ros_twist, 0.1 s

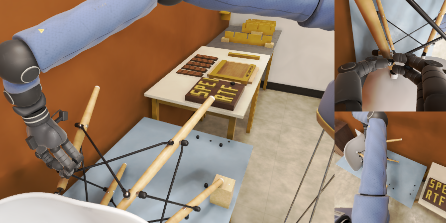R 950 -51 355, -15 -3 -99, -86 50 11, 8, tips 0 -16 159, 15 14 160, -15 15 160. Base. Camera 686 528 889, -5 -86 -51, -100 6 0

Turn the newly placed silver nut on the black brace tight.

twist: {linear: {x: 0.015, y: -0.005, z: -0.009}, angular: {x: 0.00, y: -0.02, z: 2.03}}
gripper: {position: 0.008}
thumb: {thumb_x: 0.000, thumb_y: 0.000, thumb_z: 0.000}
index: {index_x: 0.000, index_y: 0.000, index_z: 0.000}
middle: {middle_x: 0.000, middle_y: 0.000, middle_z: 0.000}
cmd_vel: {linear: {x: 0.000, y: 0.000}, angular: {z: 0.00}}
